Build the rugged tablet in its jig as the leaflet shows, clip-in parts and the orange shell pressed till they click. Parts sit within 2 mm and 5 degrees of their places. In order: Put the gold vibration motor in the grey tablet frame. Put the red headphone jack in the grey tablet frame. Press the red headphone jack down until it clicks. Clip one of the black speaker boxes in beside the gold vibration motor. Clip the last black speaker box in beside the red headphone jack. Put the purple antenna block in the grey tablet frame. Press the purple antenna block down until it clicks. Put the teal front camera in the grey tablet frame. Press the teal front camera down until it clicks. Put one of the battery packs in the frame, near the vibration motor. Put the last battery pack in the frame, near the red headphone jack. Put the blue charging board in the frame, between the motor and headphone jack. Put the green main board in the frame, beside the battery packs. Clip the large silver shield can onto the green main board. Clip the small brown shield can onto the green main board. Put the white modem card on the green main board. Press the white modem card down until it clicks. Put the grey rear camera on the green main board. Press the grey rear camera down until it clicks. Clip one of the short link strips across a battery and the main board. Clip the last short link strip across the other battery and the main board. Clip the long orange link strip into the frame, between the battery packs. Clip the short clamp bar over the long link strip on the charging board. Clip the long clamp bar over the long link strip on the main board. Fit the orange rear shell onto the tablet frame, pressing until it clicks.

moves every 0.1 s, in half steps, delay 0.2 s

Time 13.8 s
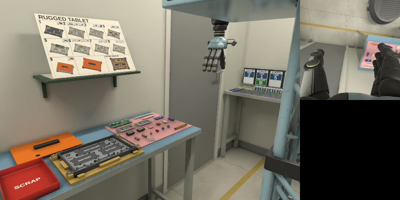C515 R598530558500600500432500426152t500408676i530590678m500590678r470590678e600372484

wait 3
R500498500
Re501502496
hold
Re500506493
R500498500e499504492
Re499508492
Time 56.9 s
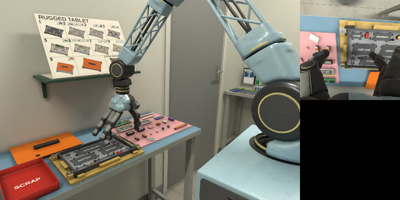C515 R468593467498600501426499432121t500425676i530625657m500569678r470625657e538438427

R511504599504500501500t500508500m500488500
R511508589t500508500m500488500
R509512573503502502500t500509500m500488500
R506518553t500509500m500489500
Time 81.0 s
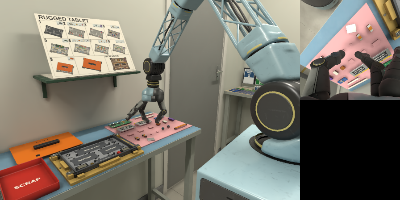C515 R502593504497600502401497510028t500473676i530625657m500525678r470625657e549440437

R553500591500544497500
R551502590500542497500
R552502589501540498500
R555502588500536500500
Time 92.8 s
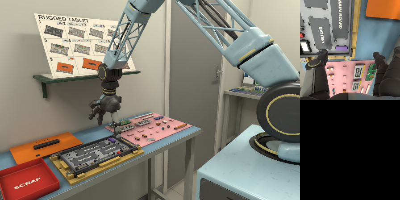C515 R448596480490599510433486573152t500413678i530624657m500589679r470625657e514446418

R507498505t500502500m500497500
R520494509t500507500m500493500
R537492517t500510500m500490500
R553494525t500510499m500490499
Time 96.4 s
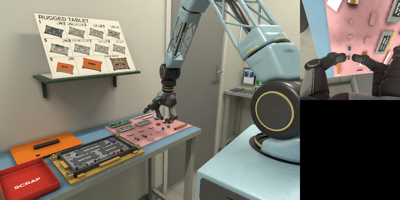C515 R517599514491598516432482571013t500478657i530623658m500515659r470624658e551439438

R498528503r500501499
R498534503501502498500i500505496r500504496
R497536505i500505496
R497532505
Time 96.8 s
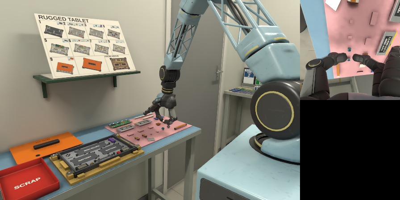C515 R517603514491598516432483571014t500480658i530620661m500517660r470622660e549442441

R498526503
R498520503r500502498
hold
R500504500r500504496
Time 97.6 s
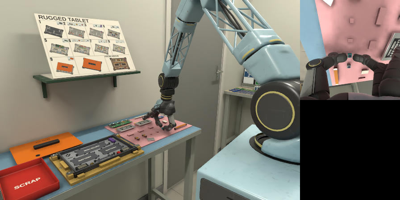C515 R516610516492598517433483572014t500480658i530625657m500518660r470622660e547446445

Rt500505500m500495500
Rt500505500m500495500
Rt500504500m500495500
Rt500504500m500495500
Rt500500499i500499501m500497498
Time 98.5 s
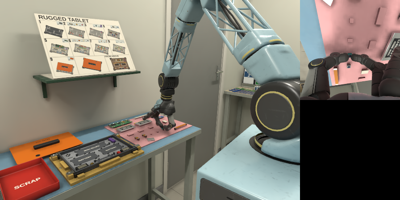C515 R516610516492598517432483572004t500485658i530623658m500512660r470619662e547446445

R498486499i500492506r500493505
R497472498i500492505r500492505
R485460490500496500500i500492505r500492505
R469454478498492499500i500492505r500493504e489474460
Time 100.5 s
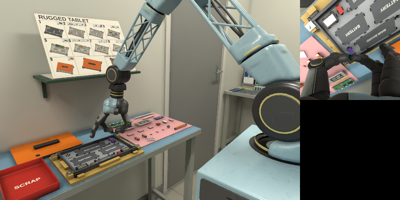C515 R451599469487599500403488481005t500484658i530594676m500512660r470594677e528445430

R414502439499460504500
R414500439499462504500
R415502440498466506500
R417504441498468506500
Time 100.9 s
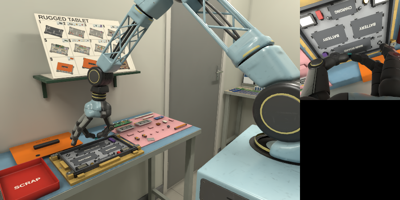C515 R435599458486599496411486456005t500484658i530594676m500512660r470594677e523448431

R423508446499472504500
R432512451500478503500
R449516464500486503500
R466520476500490503500
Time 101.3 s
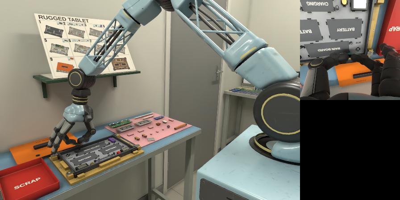C515 R416600445485599492425483436005t500484658i530594676m500512660r470594677e512456431

R482514487
R495506497499498502500
R500500500
hold
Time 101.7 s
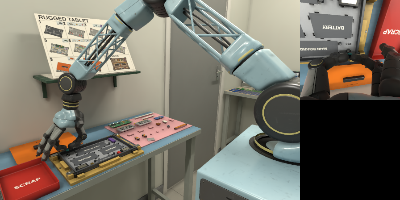C515 R412603441484598492428483433005t500484658i530594676m500512660r470594677e509460431

Ri500502499r500504498
Ri500506497r500506497
hold
Ri500506497r500506497
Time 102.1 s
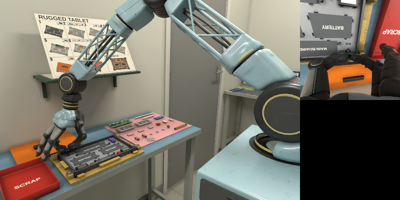C515 R412603441484598491428482433005t500484658i530595676m500512660r470596676e509460431

Ri500506497r500506497
Ri500506497r500506497
Ri500506497r500506497
Ri500505497r500505497
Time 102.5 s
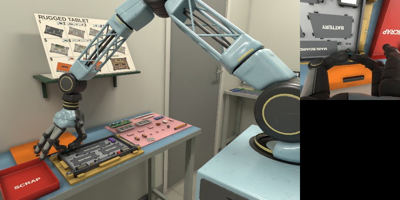C515 R412603441484598491428482433005t500484658i530604671m500512660r470604672e509460431

Ri500505497r500505497
hold
hold
R501506498
R501514498
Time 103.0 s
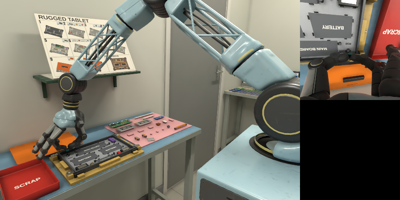C515 R412603441484598491428482433005t500484658i530610668m500512660r470611668e509460431

R501520498
R500520500
R500516500502500501500
R500510500
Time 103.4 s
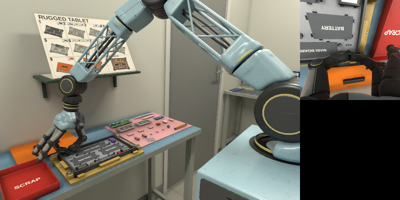C515 R412606441484598491428482433005t500484658i530610668m500512660r470611668e508461431

R501506498
hold
R500500500
hold
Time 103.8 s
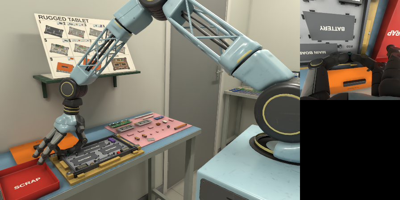C515 R412608441483598492428482433005t500484658i530610668m500512660r470611668e507462431

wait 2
Rt500503499i500503498m500496498r500502498
Rt500501500i500501500m500499500r500501500
Rt500499500i500499500m500501500
Ri500498501r500499501
Rt500498500m500502500
Rt500496500i500506496m500505500r500504496
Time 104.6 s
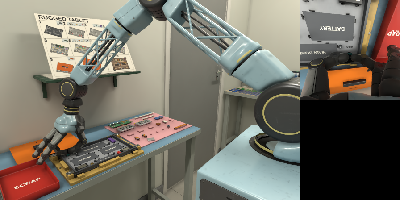C515 R412608441484598492428482433005t500484658i530611667m500512661r470613667e507462431

Ri500510493r500509493
Ri500510493r500511492
Ri500509493r500509493
Ri500506495
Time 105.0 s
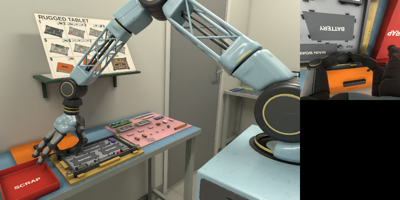C515 R412608441483598492428482433012t500481658i530615665m500516660r470615665e507462431

Rr500502498
Ri500502498
R500498500
R500494500r500503497
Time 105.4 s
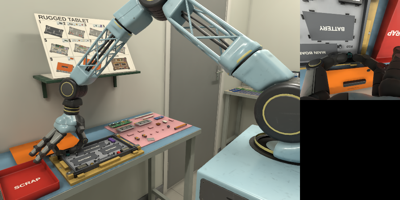C515 R412608441483598492428482433014t500480658i530623658m500517660r470623658e507462431

R500486500
R500478500
R500466500
R500450500
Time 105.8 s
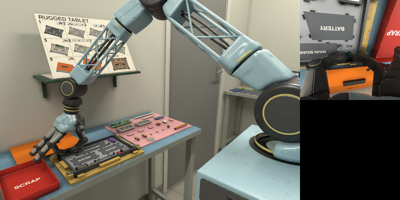C515 R412607441484598492428482433014t500480658i530624657m500517660r470622659e508461431

R500454500
R502474501
hold
hold
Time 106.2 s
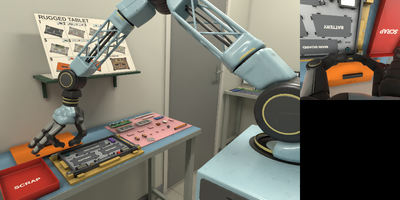C515 R412598441483598492428482433014t500480658i530624657m500517660r470622659e511457429

hold
Rt500504502i500496504m500499502r500499501
Rt500518508i500479516m500499512r500476517
R500500500t500540510i500430533m500500523r500437530
Rt500556501i500403529m500494523r500406527
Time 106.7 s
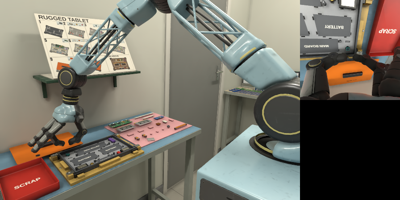C515 R412598441483598492428482433014t500480658i530624657m500517661r470622660e511457429

Rt500554490i500411515m500493515r500416514
Rt500538486r500446502
Rt500527484m500481499r500476498
Rt500513491i500491498m500485499r500490498
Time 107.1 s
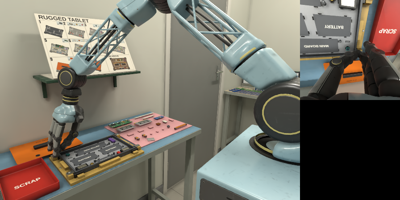C515 R412598441484598492428482433000t500521675i530527691m500536691r470529691e511457429

Rt500504495i500485489m500470489r500485489
Rt500490500i500494471m500469470r500493471
Rt500481500i500503452m500478449r500502452
Rt500476501i500512459m500483448r500511458
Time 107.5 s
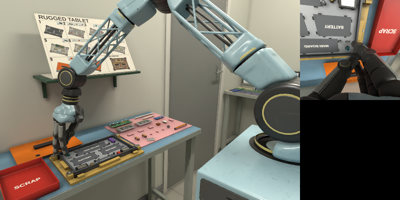C515 R412598441484598492428482433000t500522675i530508687m500537691r470509687e511457429

Rt500478505m500482458
Rt500490501i500507493r500507493
Rt500493501i500504496m500499494r500505496
Rt500495502i500503496m500499497r500503496
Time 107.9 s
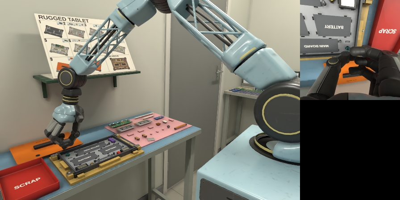C515 R412598441483598492428482433000t500504673i530510638m500519640r470510638e511457429

R500498500501500496500t500496503
R500496500504500491500m500498499r500500498
R502496501506500487500t500500501i500500499
R502494501510500483500
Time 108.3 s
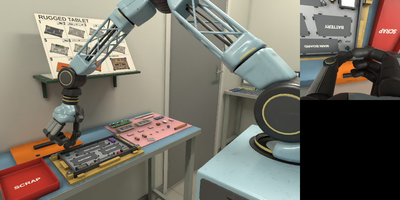C515 R412598441485598492428483433000t500498674i530514633m500517634r470514633e511457429

R504496505508502481500t500501500m500499499
R500500503507500483500
R502502504506500487500t500501500
Rt500501501m500499500
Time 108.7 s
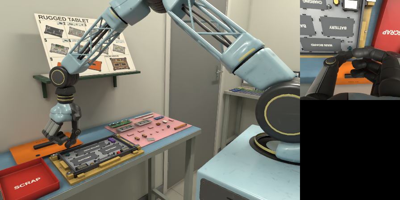C515 R413597442497600498426496433000t500498675i530514632m500516633r470514632e504458423

Rt500501501m500499500
hold
hold
R502508501
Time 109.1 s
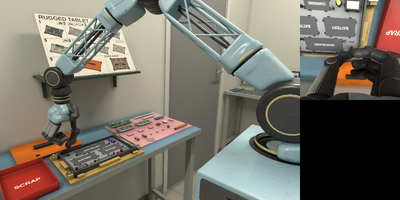C515 R413597442501600500426501432000t500499676i530514632m500515633r470514632e503459422

R502514501
R502522501
R500522500
R500520500
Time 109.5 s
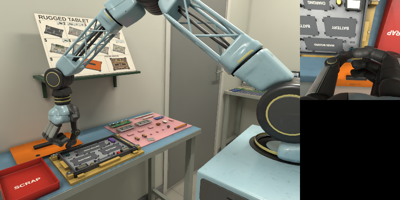C515 R413599442501600500426501432000t500500676i530514632m500514632r470514632e502460422

R500516500500500503500
R502514501
R503516502
R503530502
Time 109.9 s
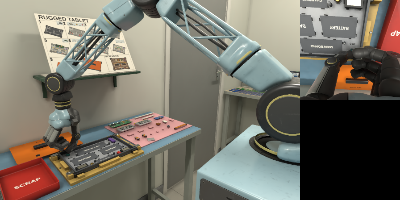C515 R413603442500600500426500432000t500500676i530514632m500514632r470514632e501462423

R503540502
R501538498
R496532495t500496503
R491514491t500493506
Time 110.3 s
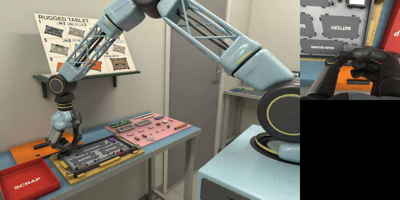C515 R414604444499600500426500432000t500505672i530514632m500514632r470514632e501462424

R490496490
R490484490t500492507
R495474494t500493505
R500466497t500495503
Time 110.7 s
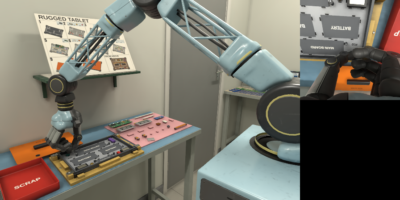C515 R414604443499600500426499432000t500503673i530514632m500514632r470514632e501462424

R500464500t500501500
R500480500t500503498
hold
hold
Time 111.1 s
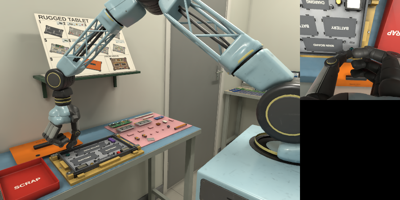C515 R413597442500600500426500432000t500497678i530514632m500514632r470514632e503458422

Ri500500501r500500501
Rt500487505i500508516m500504513r500508516
Rt500457510i500540540m500524537r500540540
Rt500431507i500579538m500556545r500582536
Rt500424496i500592512m500567530r500594510
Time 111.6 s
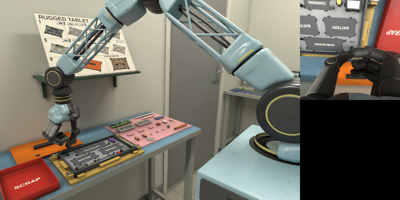C515 R413597442500600500426500432000t500494679i530518642m500516640r470518642e503458422

Rt500443491i500567489m500548510r500571486
Rt500465490i500532485m500526498r500535483
Ri500512491
Ri500508494r500505496
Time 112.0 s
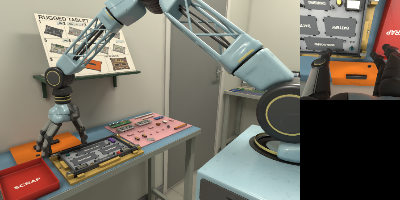C515 R413597442500600500426500432143t500418680i530613666m500584680r470617663e503458422

R502498501t500500499i500506495m500499500
R512492504t500504499i500504497m500494500
R523486509t500508499m500491500
R536484528503500502500t500509499m500490499
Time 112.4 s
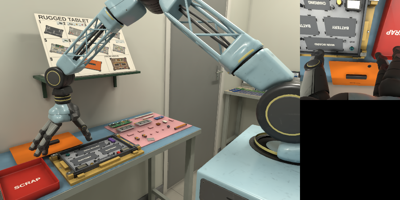C515 R413597442500600500426500432152t500408676i530623658m500590678r470624657e503458422

R546488550505500503500t500510500m500490500
R555492571505500503500t500509500m500490500
R560496582505500506500t500508500m500490500
R560498589507500507500t500507500m500489500
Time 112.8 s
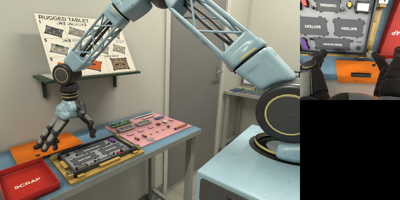C515 R421594450498600503426500432132t500420676i530625657m500576678r470625657e511453424

R560498589509500509500t500506500m500489500
R560500589510500507500t500507500m500488500
R558500591510500507500t500507499m500488500
R559500589509500509500t500508499m500495500
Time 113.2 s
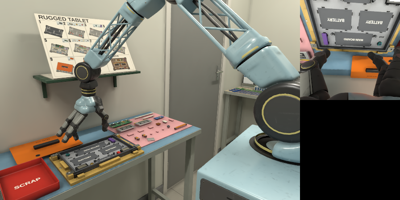C515 R432594466493600507426500432114t500427676i530625657m500564678r470625657e518450428

R561500590510500510500t500508500m500496500
R562500588510500510500t500509500m500497500
R561500587510500510500t500510500
R562502586510502507500t500501500m500494500r500499501
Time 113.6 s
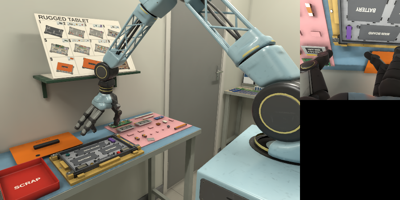C515 R446594488486598515427500432094t500437676i530625657m500554678r470625657e530447435

R561506583508502506500t500511500i500495504m500478497r500495504
R554508575507500505500t500499500i500501500m500501500r500501500
R547512565507500505500t500502500i500501499m500506501r500501499
R534518546t500503500m500509501
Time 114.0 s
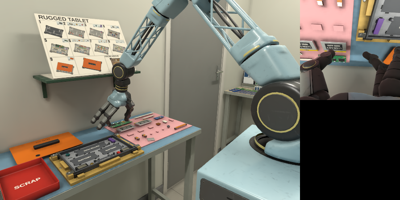C515 R457594503482596520426500433080t500442676i530624658m500546678r470623658e536447440

R520520527503500502500t500502500m500504500
R510514514
Rm500502500
R500500500
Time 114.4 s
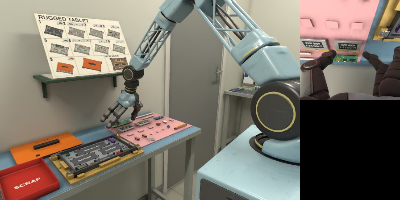C515 R465598514480595523426500433081t500446676i530624657m500550678r470624657e541450446

hold
hold
R498510503
R495520504
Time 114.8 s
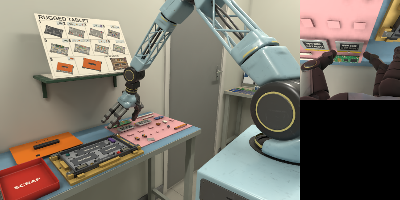C515 R465598515480595523426501433082t500446676i530625657m500552678r470624657e541450446

R493530507
R494530508
R495526507
R497520505
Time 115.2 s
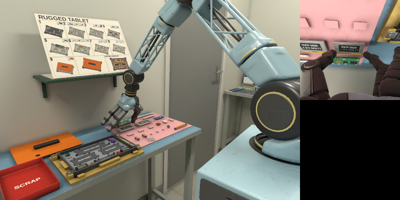C515 R464603516480595523426501433082t500446676i530625657m500552678r470624657e539453448

R496510502
hold
R498504499497500500500
hold
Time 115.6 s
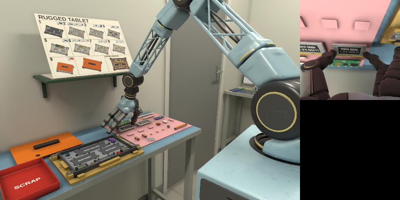C515 R463606517480595523426501433082t500446676i530625657m500552678r470624657e537456449

R500504500
R500504500500500500500t500501500
R500502500t500505500
R498500499t500508500
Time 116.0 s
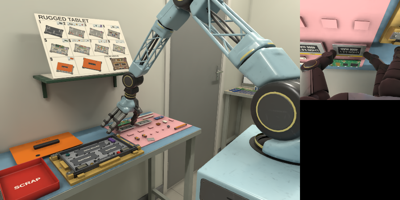C515 R463606517480595523426500433083t500446676i530625657m500552678r470624657e538456450

Rt500511500
Rt500502500i500499501m500495500r500499501
R501500498t500503499i500495504m500488499r500495505
Rt500506499i500493506m500483498r500493506
